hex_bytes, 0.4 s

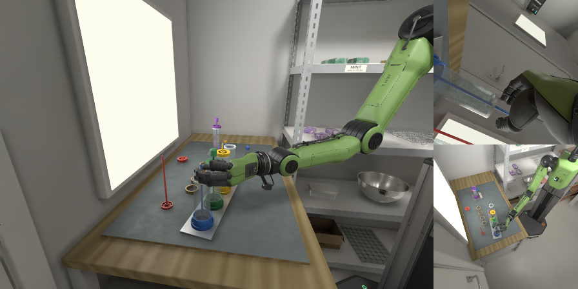R -35 227 460, -95 2 31, -31 -8 -95, 33, tips 15 22 125, 24 71 125, 7 71 125, -10 40 66. Base. Camera 412, 0 32 95, 100 0 0

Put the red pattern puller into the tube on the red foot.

54C6ED7F2802746893A76800800800800800800800800800800800800800800800
